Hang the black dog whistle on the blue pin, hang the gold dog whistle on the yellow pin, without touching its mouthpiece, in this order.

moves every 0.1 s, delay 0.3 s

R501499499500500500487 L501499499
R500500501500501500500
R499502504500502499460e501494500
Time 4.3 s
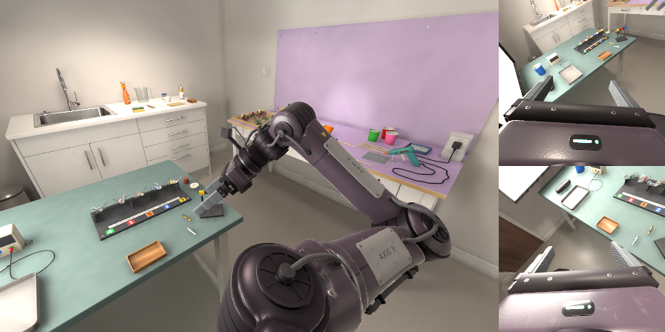C528 R473584355425565487501522598110e572575318 L395567231482539590595532505110e438584117

R497504511500505498460e502487500
R495507518501509496460e502482501
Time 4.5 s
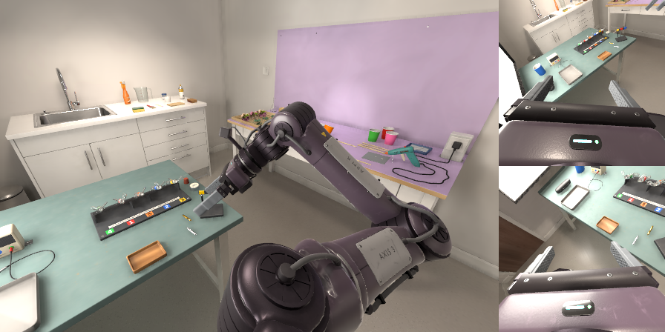C528 R473584355425565487502522598110e572575318 L395567231483539590595532505110e438584117

R492511525501513494460e498483507 L501500499
R489516531501516493460e492490513
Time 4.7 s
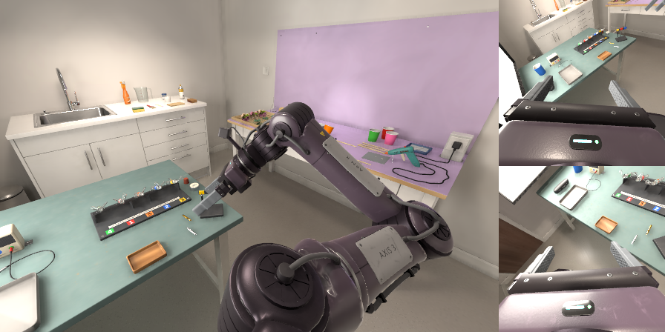C528 R472585356426566488504522597107e572574318 L395567231483539590595532505110e438584117

R487522537501519493460
R487527540502522493500
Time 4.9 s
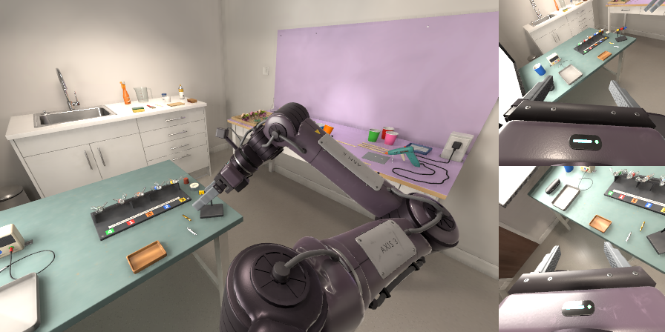C528 R471587361427569494513521597078e572569318 L395567231482539590595532505110e438584117

R487531540503524494500
R487533539504524494500
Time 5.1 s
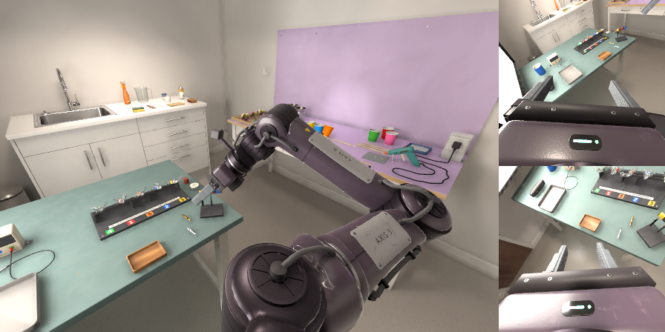C528 R468591369431572504526520594049e571567321 L395567232482539590595532505110e438584117

R488534537504524495500
R488535537504524496500e480499523
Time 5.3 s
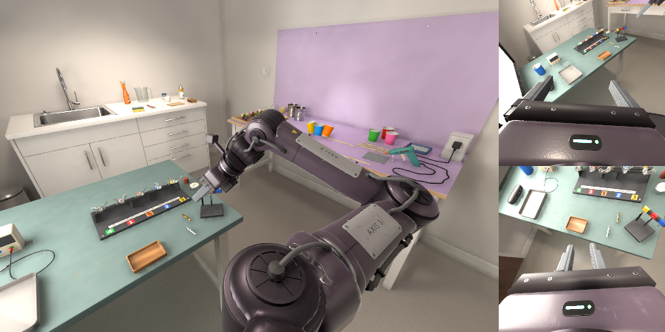C528 R465598378437576516543517589030e568565325 L395567231482539590595532505110e438584117

R489535537505524497500e476500525
R490534537506523498500e474500524
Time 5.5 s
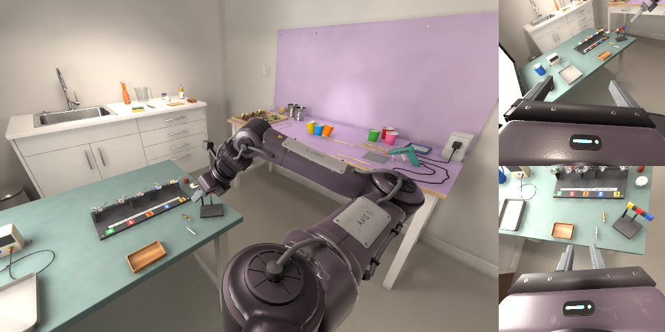C528 R462606387444578528558513580030e565564329 L395567231482539590595532505110e438584117

R491533537507523498500
R492532538508523499500
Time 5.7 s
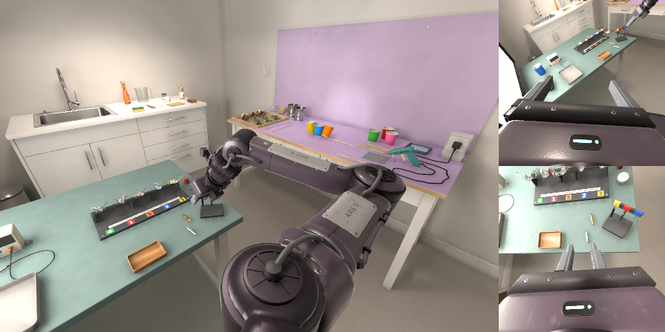C528 R459614395452579540572509569030e560563335 L395567231482539590595532505110e438584117

R493530537508522500500
R495525535507520501500
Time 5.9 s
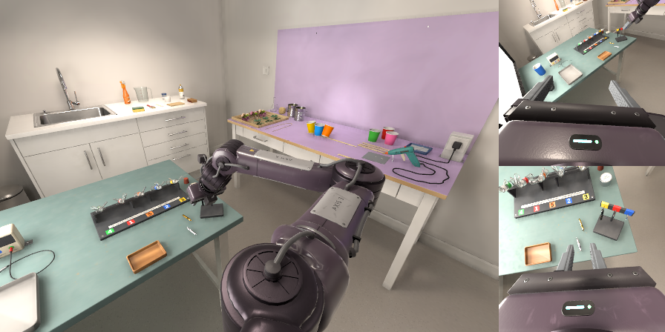C528 R457622403462577550583505556030e555564340 L395568231482539590595532505110e438584117

R497519530507517501500
R498514524506514501500
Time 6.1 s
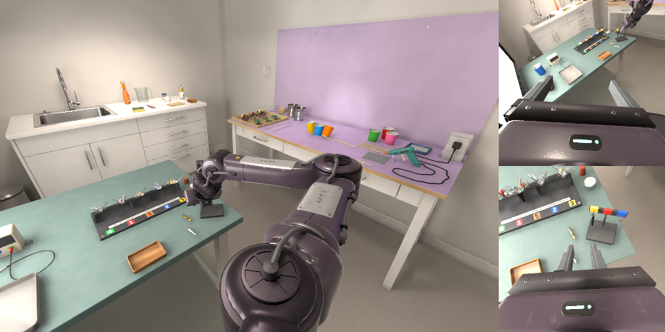C528 R455629412472575560591502541030e547563345 L395568231482539590595532505110e438584117

R499509517505510500500
R500505511503506500500
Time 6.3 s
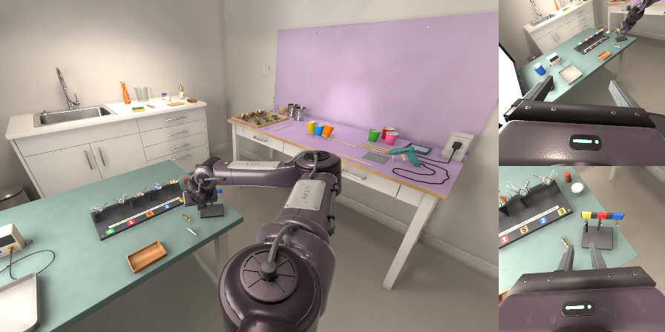C528 R454635419480571567596501527030e539563349 L395568231482539590595532505110e439584117

R501502505502503500500
hold
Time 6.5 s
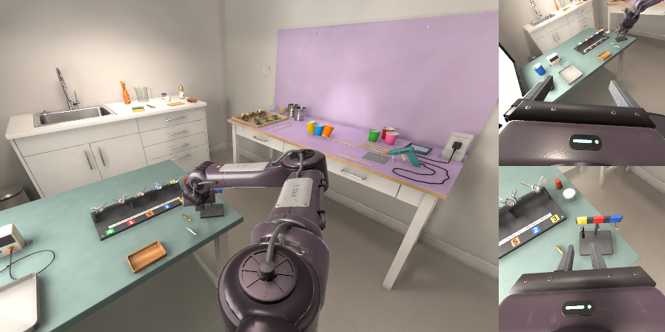C528 R453638424487568572598500518030e533563352 L395568231482539590595532505110e439584117

hold
hold
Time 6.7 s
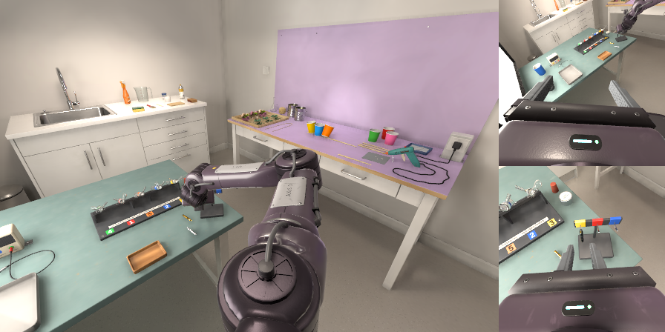C528 R453639427489567573599500514030e530563353 L395568231482539590595532505110e439584117

hold
hold
hold
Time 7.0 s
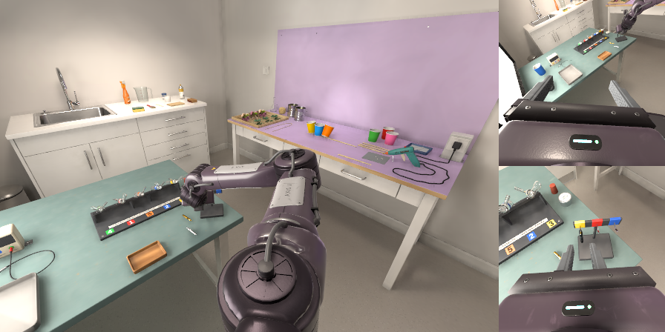C528 R453639427490567574599500514030e529563353 L395568231482539590595532505110e439584117

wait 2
R501498499
hold
R501498498
hold
R501498499
hold
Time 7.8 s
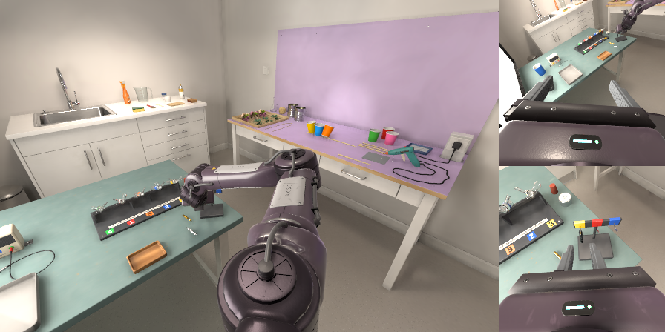C528 R453639427490567574599499514030e529563353 L395568231482539590595532505110e439584117

R500499501
R500501503500500501497
R499504507
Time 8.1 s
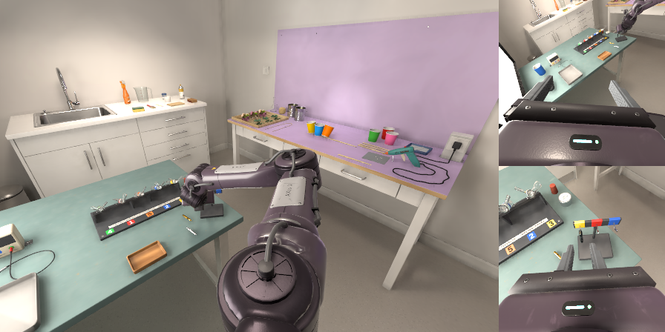C528 R453638427490567574599499514030e529563353 L395568231482539590595532505110e439584117

R499506513500500500500
R498507516
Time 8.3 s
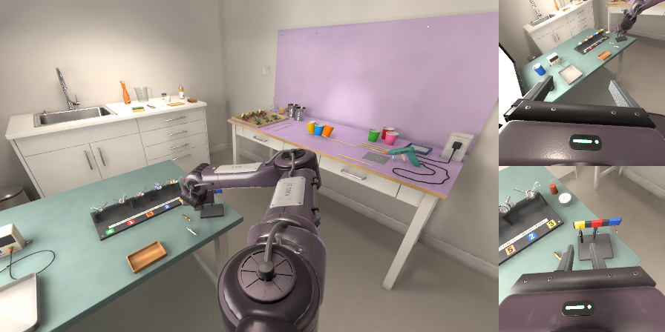C528 R453639427490567574599500514030e529563353 L395568231482539590595532505110e438584117

R498508517
R498506513
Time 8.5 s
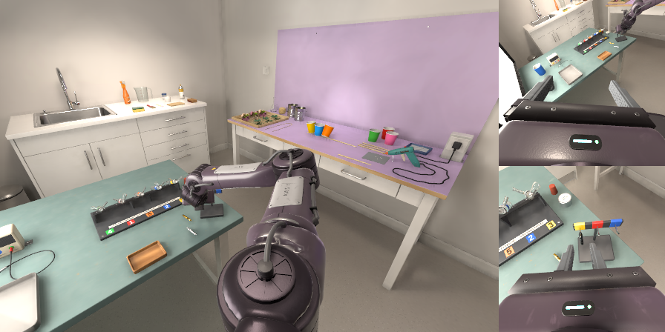C528 R453640429489567574599500514030e528563354 L395568231482539590595532505110e438584117

R499503508
R500500503500500501497
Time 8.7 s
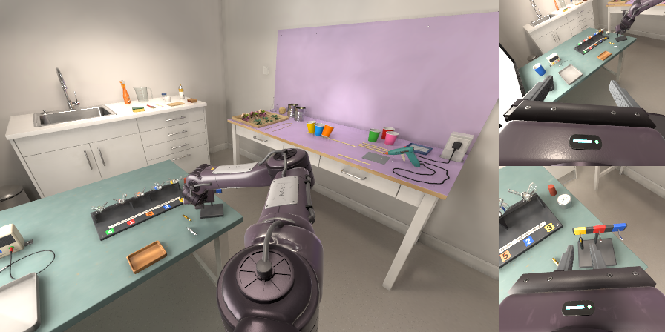C528 R452642433490567574599500514030e525564354 L395568231482539590595532505110e439584117

R501499501
hold
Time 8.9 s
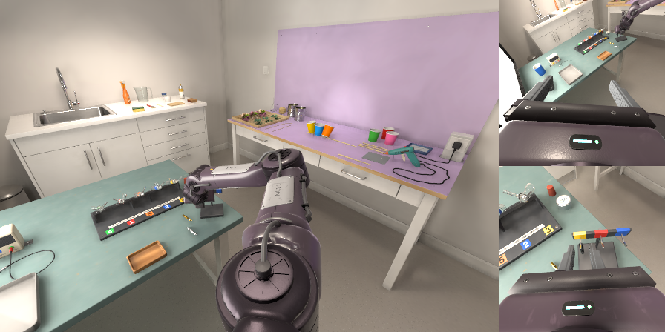C528 R452644436490567574599500514027e523564355 L395568231482539590595532505110e439584117

R501499499500500500476
hold
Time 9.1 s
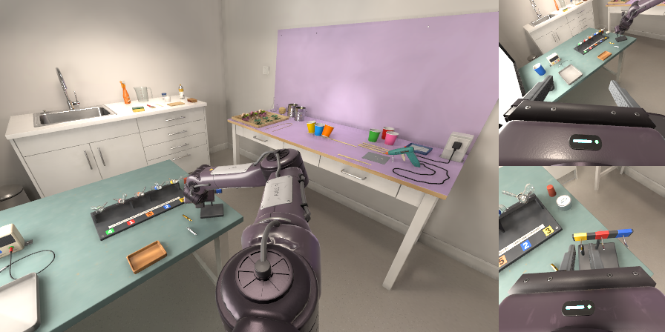C528 R452644437489567573599501514024e522564355 L395568231482539590595532505110e439584117

hold
hold
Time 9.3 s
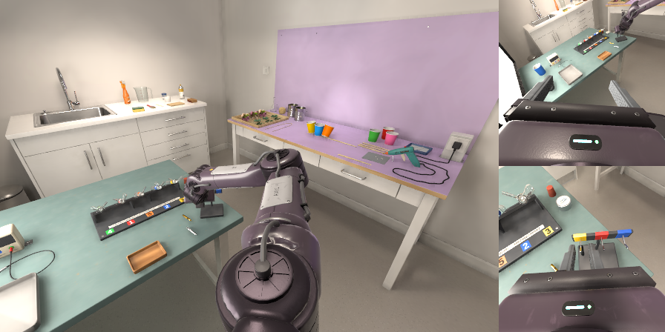C528 R452644437489567573599501514018e522564355 L395568231482539590595532505110e439584117

hold
hold
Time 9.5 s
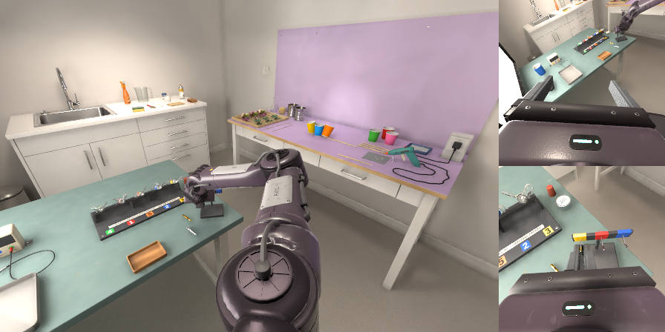C528 R452644437489567573599501514007e522564355 L395568231482539590595532505110e439584117

R501498498498500500500
R501498497496500499500
R501497495493500499500
R501497493490500499500
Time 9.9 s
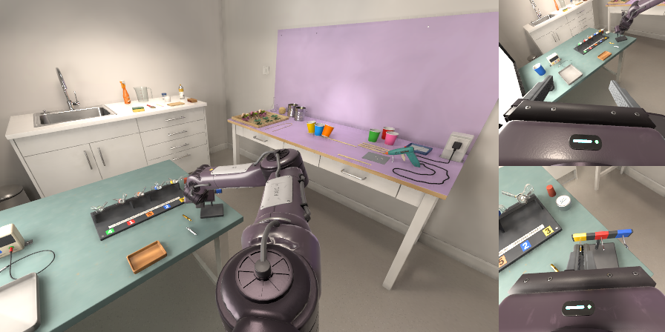C528 R452644437489567573599501514006e522564355 L395568231482539590595532505110e439584117

R501496493488500498500
R501495493489500498500
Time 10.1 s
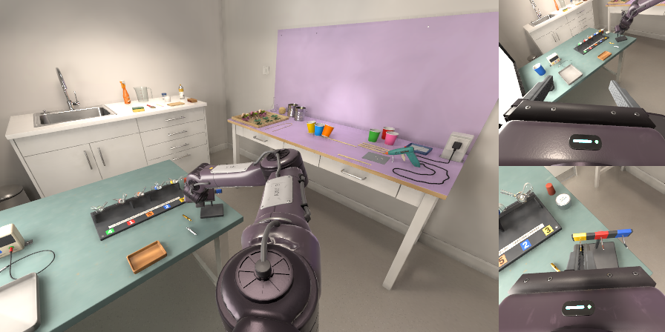C528 R452644437490569571599500514006e522564355 L395568231482539590595532505110e439584117

R501494493492500499500
R501494494495500499500
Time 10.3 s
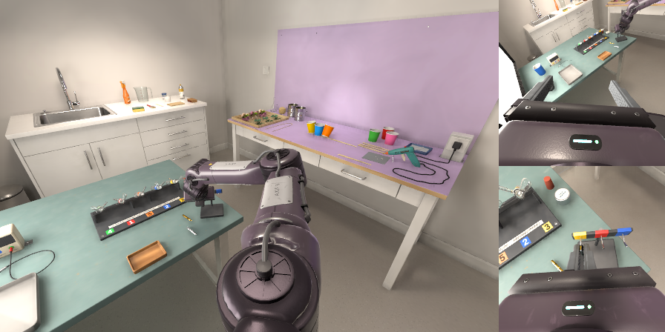C528 R452644435490575566599501514006e521564355 L395568231483539590595532505110e439584117

R502494494
R502493493
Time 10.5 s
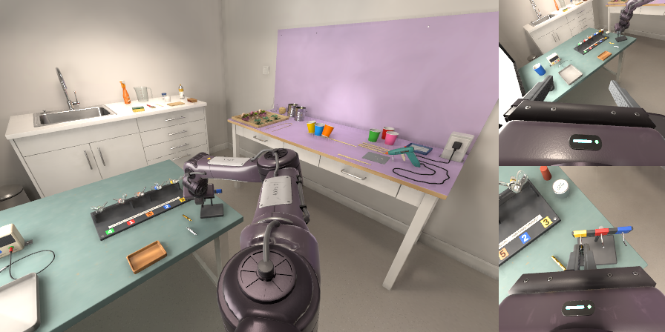C528 R452643434491580559599500514006e519564355 L395568231482539590595532505110e439584117

R506493491
R512493491
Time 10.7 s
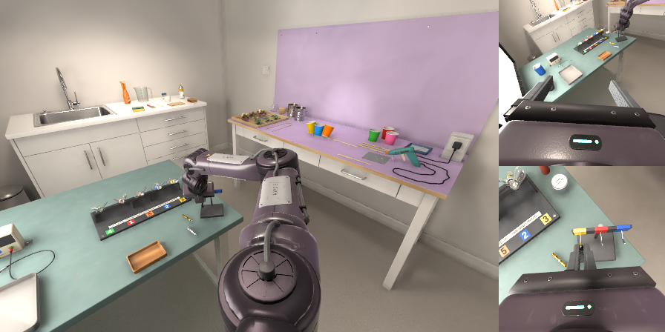C528 R452642433492583555599500514006e519564355 L395568231482539590595532505110e439584116

R521495495
R528497501e522502495
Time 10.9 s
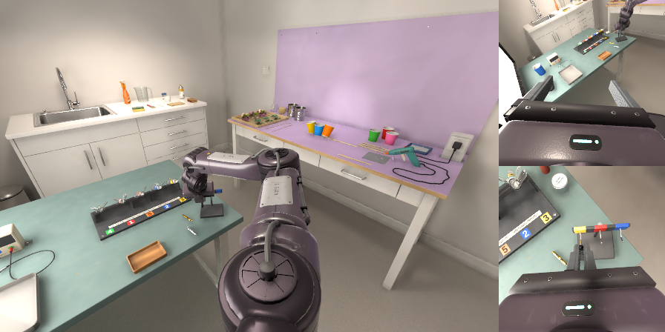C528 R452641432492583555599500514006e520564355 L395568231483539590595532505110e439584117

R530499504e521503494
R528500503
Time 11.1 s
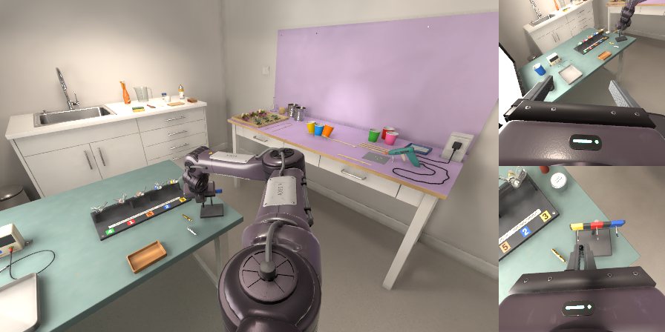C528 R455640430492583555599500514006e523564355 L395568231483539590595532505110e439584117

R522501504
R514501505
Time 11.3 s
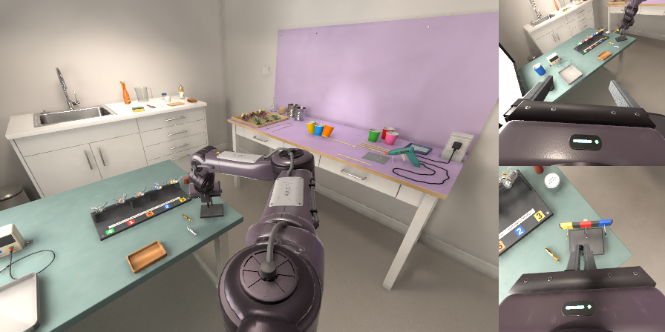C528 R461639430492583555599500514006e528564354 L395568231483539590595532505110e439584117

R507502505
R502502503
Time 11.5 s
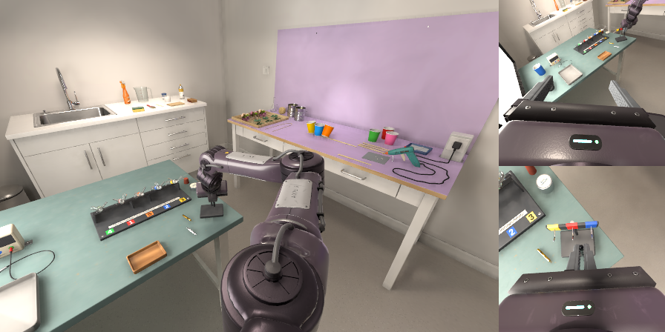C528 R467640431492583555599500514006e533564352 L395568231483539590595532505110e438584117

R500501502
R500500501
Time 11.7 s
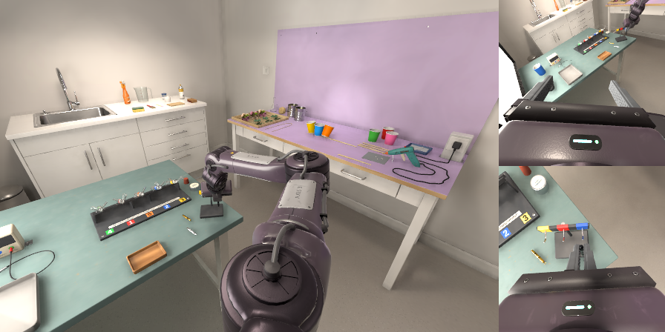C528 R470640432492583555599500514006e534564351 L395568231482539590595532505110e438584117

hold
R501499500
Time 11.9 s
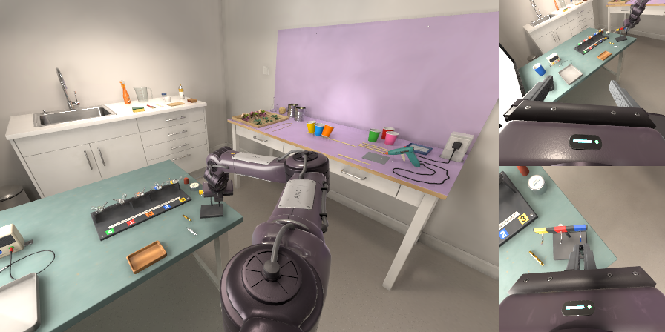C528 R470641433492583555599500514006e534564352 L395568231482539590595532505110e438584117

hold
hold
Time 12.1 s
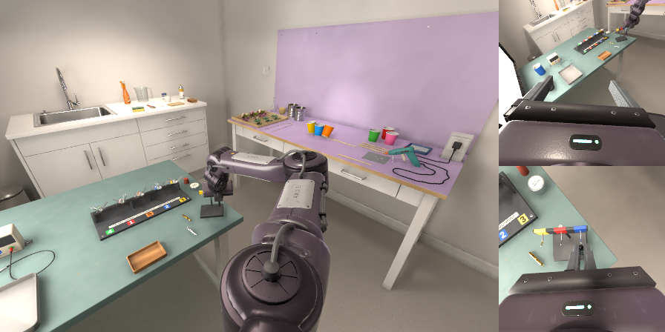C528 R470641434492583555599500514006e533564352 L395568231483539590595532505110e439584117

hold
hold
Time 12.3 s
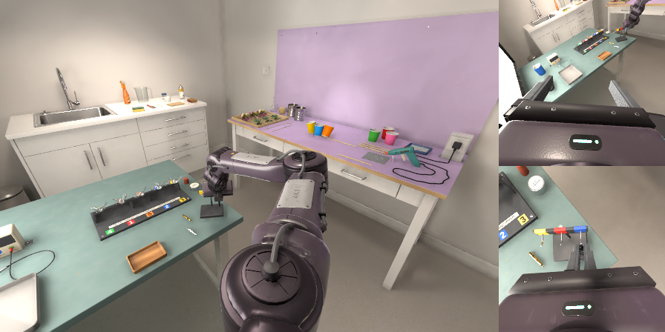C528 R470641434492583555599500514006e533564352 L395568231483539590595532505110e439584117

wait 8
R500500499
R500500500
R500501500
R501501500
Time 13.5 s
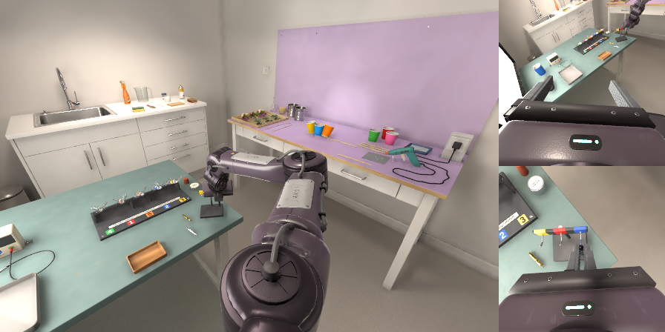C528 R470641434492583555599500514006e533564352 L395568231482539590595532505110e439584117

R501500501
R500500502
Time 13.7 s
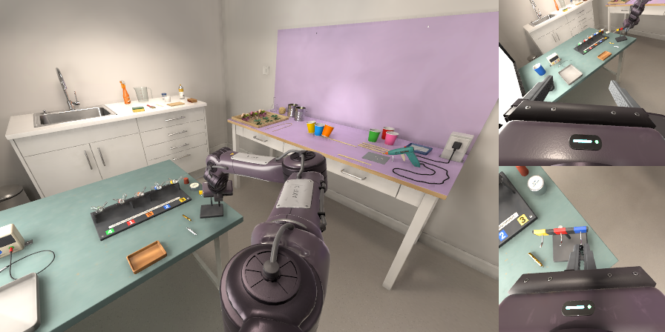C528 R470642434492583555599500514004e533564352 L395568231482539590595532505110e439584117

R500501503
R500501503502500501500
